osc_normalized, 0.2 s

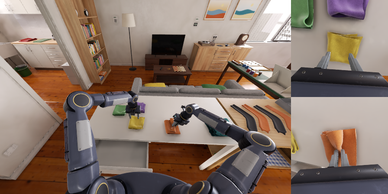R 514 -208 893, 1 36 -93, 0 -93 -36, 8. L 546 123 937, 0 0 -100, 0 -100 0, 54. Base. Camera 58 4 1598, 75 4 -66, 5 -100 0

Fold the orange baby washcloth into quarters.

[-0.005, -0.013, 0.023, 0.000, 0.000, 0.000, 0.49, 0.000, 0.000, 0.000, 0.000, 0.000, 0.000, 0.01, 0.000, 0.000, 0.000]
